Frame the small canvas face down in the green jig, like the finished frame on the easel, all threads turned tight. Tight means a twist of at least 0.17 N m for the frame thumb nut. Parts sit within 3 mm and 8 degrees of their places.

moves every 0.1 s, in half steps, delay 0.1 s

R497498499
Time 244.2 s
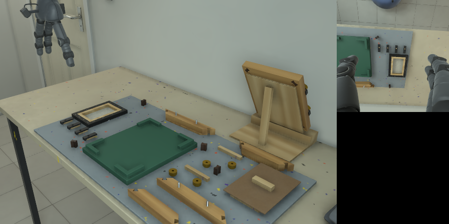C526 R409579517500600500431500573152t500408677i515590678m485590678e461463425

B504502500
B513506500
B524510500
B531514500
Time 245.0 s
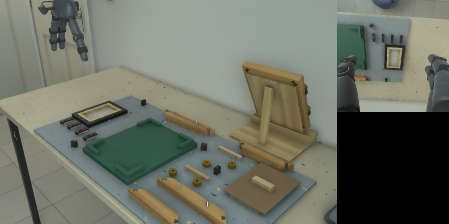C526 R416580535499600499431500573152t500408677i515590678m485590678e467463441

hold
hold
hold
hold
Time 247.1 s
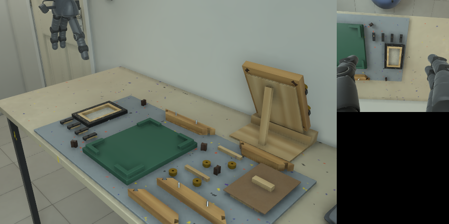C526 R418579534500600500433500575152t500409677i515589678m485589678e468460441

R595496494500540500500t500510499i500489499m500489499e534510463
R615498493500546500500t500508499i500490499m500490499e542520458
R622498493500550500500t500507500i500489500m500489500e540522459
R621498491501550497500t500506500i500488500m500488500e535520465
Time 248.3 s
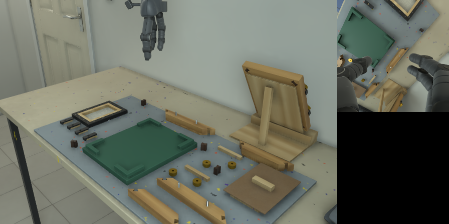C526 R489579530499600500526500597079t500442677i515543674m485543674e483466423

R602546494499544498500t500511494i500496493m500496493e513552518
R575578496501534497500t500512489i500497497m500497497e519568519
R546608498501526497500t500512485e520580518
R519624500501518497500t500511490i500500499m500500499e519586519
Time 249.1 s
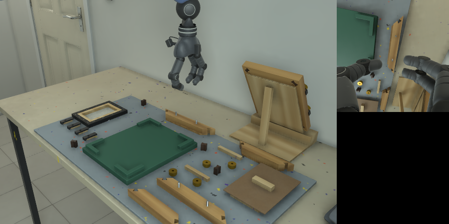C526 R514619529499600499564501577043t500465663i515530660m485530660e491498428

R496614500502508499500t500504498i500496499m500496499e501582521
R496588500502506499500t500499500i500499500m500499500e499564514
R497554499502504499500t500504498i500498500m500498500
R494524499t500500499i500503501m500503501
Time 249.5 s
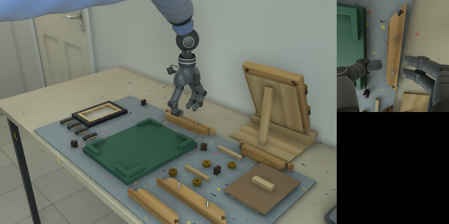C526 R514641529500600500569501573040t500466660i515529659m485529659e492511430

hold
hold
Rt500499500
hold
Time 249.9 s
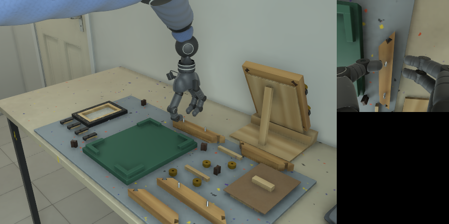C526 R514643529500600500569500572042t500467659i515532660m485532660e492511430

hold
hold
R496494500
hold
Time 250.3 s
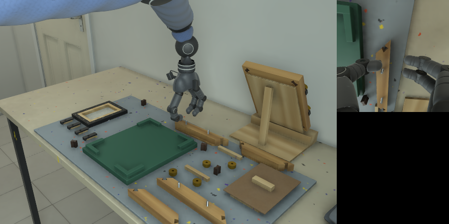C526 R514643529500600500569500572043t500467659i515532660m485532660e492511430

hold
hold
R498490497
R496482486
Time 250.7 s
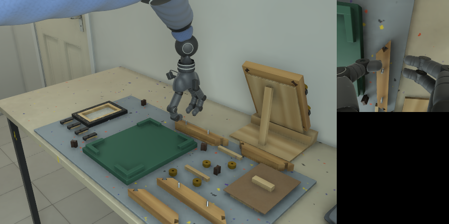C526 R514642529500600500569500572043t500467659i515532660m485532660e492511430

R497480450500502500500
R497486411
R499492383500502500500e543484398
R498496377500502500500
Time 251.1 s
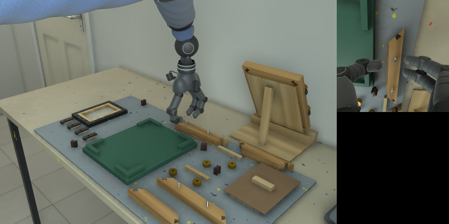C526 R514640513500600500570499572043t500467659i515532660m485532660e499507413

R498496377
R498500377498502501500e531496390
R498498377e525494391
R498498377498502501500e520498391
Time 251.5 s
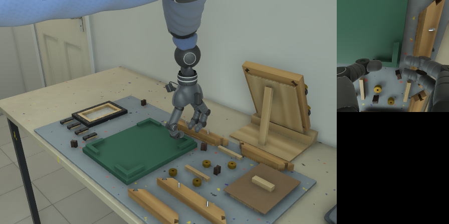C526 R514640490501600501570499571043t500467659i515532660m485532660e505505394

R498498377498504501500e515500387
R499498376e510502390
R498498377e505502386
R498496377498502501500e500502385
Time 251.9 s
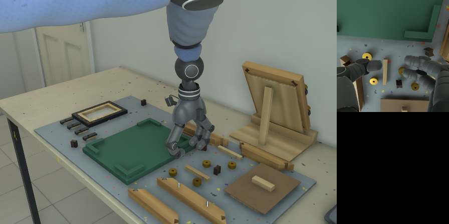C526 R514639460501600501572499570043t500467659i515532660m485532660e508503363

R498498377e495506388
R499498379498502501500
R497498384e487532379
R496498394498502501500e483538388
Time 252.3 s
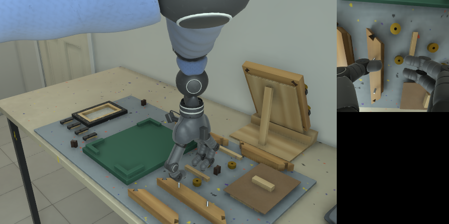C526 R514639435500600501573499569043t500467659i515532660m485532660e506506337

R498498419e485524418
R499496452e490510452
R497496480e496502482
R497500495
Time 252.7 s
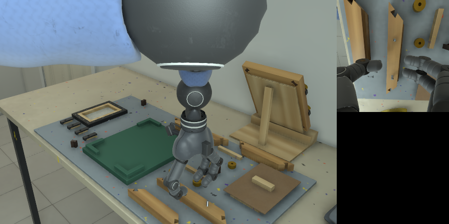C526 R514639423500600500573500568043t500467659i515532660m485532660e504509325

hold
hold
R499498503
R501502509502500499500
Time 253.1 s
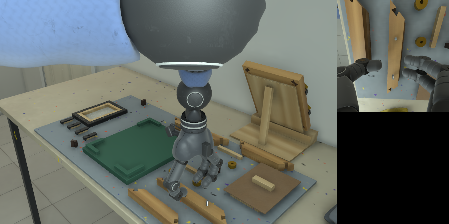C526 R514640422500600500573500568043t500467659i515532660m485532660e504509324

R501512509
R498522504
R497528499
R497530499
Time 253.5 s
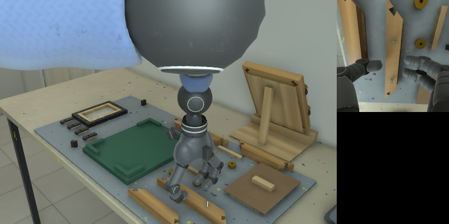C526 R514644424500600500573500568043t500467659i515532660m485532660e504510326

R498524501
R497516499
R497506499
hold
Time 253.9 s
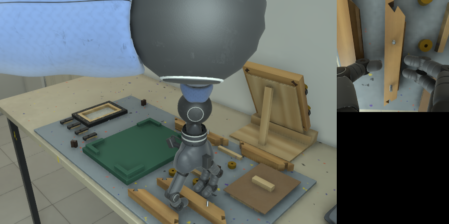C526 R514649424500600500573500568043t500467659i515532660m485532660e505513327

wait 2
Rt500506500i500495500m500495500
hold
Rt500505500i500495500m500495500
Rt500503500i500495500m500495500
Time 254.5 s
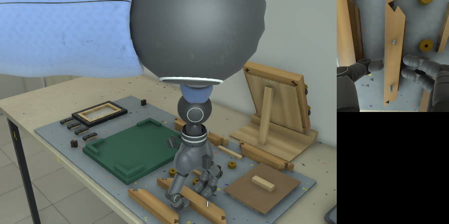C526 R514649424500600500573499568034t500472659i515528660m485528660e505513327

Ri500495500m500495500
Rt500499500i500495500m500495500
Rt500499499i500499499m500499499
Rt500503498i500498499m500498499
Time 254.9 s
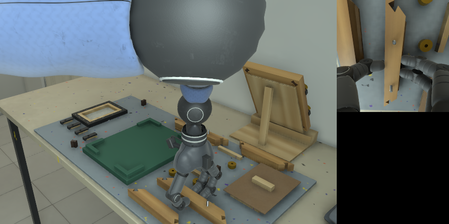C526 R514649424500600501573499568029t500472659i515524660m485524660e505513327

Rt500507497i500497498m500497498
Rt500507497i500496498m500496498
R496492500t500507498i500494498m500494498
R496484500t500507498e499492503
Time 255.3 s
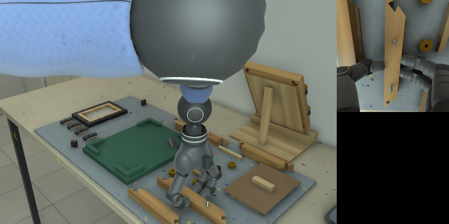C526 R514649424500600500573499568028t500474658i515524660m485524660e505513327

R494458509500492500500e499478503
R488420522500476500500i500494498m500494498e498466501
R475406543500456500500e502462522
R461426566498438501500e508462556
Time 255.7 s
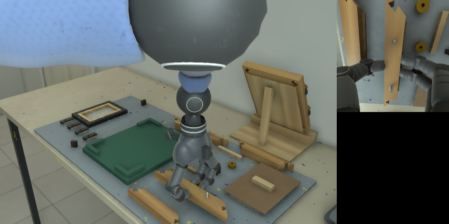C526 R513638427500600501565499576027t500474658i515523660m485524660e505506328

R455456584498428501500e513468579
R452478590499424503500e513476590
R451492589499424503500e511484591
R453496588499426503500e508486601
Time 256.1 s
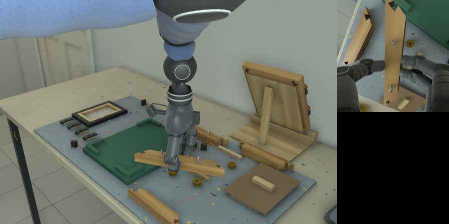C526 R504630444499600500517500598027t500474658i515523660m485524660e507500347

R453498588501426502500e504488598
R451498589501424502500e500488603
R452508586498426501500e498496607
R455520584498430501500e495504606
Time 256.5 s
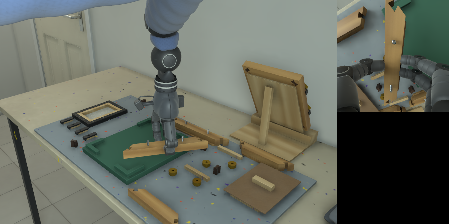C526 R495630460497600499469500595027t500474658i515523660m485523660e508497364

R464532567501444502500e492508587
R478534537501464502500e496516551
R489526513502482499500e501522521
R497510502502494499500e501514506
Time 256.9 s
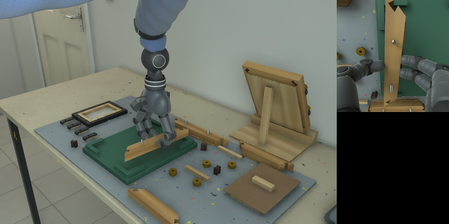C526 R488638474497600497433500574027t500474658i515523660m485524660e506499383

R497500499e500504500
hold
hold
hold
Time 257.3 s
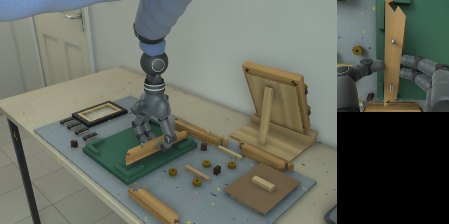C526 R488639475497600497432500573027t500474658i515523660m485524660e506499383

R501502497501500502500
R501506494502500503500
R500506496
R497504499
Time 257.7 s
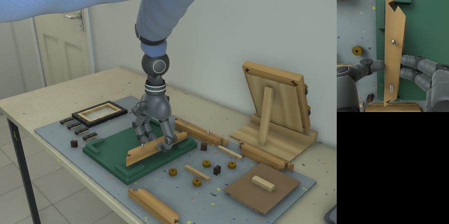C526 R488640474496600498432498573027t500474658i515523660m485524660e507500382

R498506501
R498506501
R501502502
R501500502501500497500
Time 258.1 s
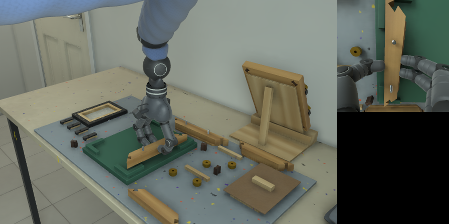C526 R488642474496600498432498573027t500474658i515523660m485524660e507501382

R498504501
R497506499502500496500
R497506499504500495500
R498504497
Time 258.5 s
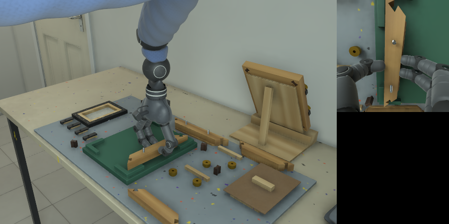C526 R489643474498600499432499573027t500474658i515523660m485524660e507502382

R498502497
R499500498502500499500
hold
hold
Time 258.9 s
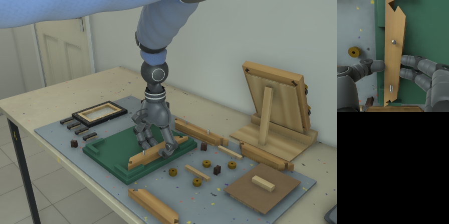C526 R489644474499600501432499573027t500474658i515523660m485524660e507503381

R497500499t500505498i500495498m500495498
R497502499t500502499i500498499m500498499
R497500499t500499500i500501500m500501500
R497496499t500498500i500502500m500502500
R497490499t500497500i500503500m500503500
R499482503500502500500t500496501i500504500m500504500
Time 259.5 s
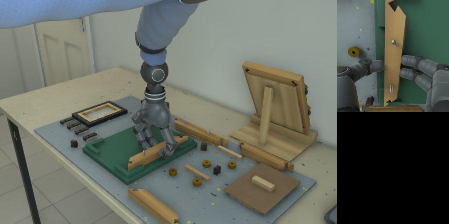C526 R489644474499600501432499573032t500471658i515526660m485526660e507503380

R510466513500516500500t500496500i500506500m500505500
R521458527500532500500i500504500e497488511
R536466544499550498500e497498525
R547480558499564498500e496512540
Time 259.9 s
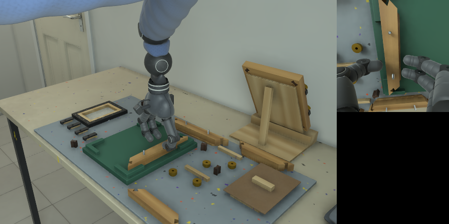C526 R493638478499600501444498583040t500468658i515530660m485530660e507501381

R555492563500572500500e495522545
R556492564500572500500e494526548
R555496563499572498500e494532551
R552496562499572498500e491530555
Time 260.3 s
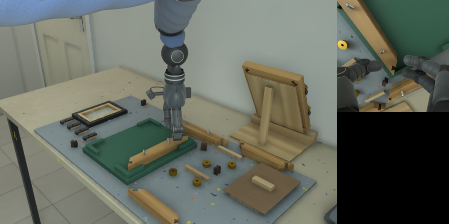C526 R506637493499600500500500600040t500468658i515531660m485531660e505505393

R553498564501572497500e490532556
R555500563501572497500e487536559
R551506560502570499500e483536564
R547514553500564500500
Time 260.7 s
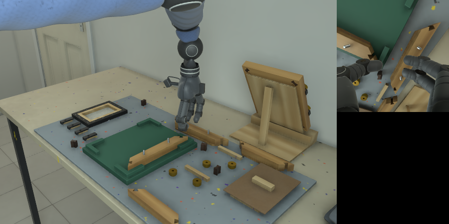C526 R517637504499600500545500589041t500468658i515531660m485531660e504510402

R535518537501546497500
R518520522501528497500
R505514509501512497500
R499502503
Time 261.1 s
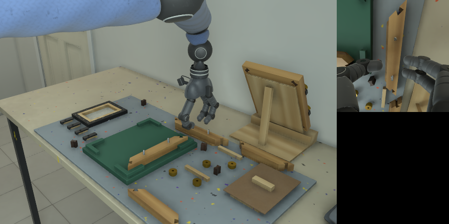C526 R523642511499600500570501572041t500468658i515531660m485531660e501516411

hold
hold
R495500503t500501500i500499500m500499500
R493504504
